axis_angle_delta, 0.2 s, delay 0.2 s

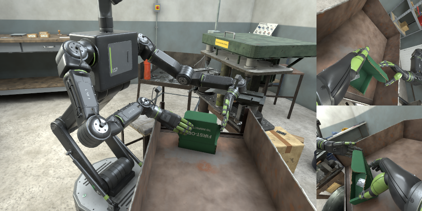R 397 88 760, 25 77 -58, 95 -30 1, 89, tips 15 -5 124, 21 99 125, 4 98 125, -13 99 122, -28 99 105. L 498 181 813, -77 -57 -28, -62 59 52, 30, tips 55 -104 75, 27 -144 97, 4 -153 102, -17 -145 97, -40 -123 85. Base. Camera 740 -744 1253, -46 79 -41, 86 51 2

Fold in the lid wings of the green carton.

right position: 0.9 0.8 0.0; gripper: 8.9; thumb: 0.0 0.0 0.0; index: 0.0 0.0 0.0; middle: 0.0 0.0 0.0; ring: 0.0 0.0 0.0; little: 0.0 0.0 0.0
left position: -0.6 -0.4 0.1; rotation: -0.01 0.00 1.00 2.1; gripper: 3.0; index: 0.0 0.0 0.0; middle: 0.0 0.0 0.0; ring: 0.0 0.0 0.0; little: 0.0 0.0 0.0
base: 0.0 0.0 0.0
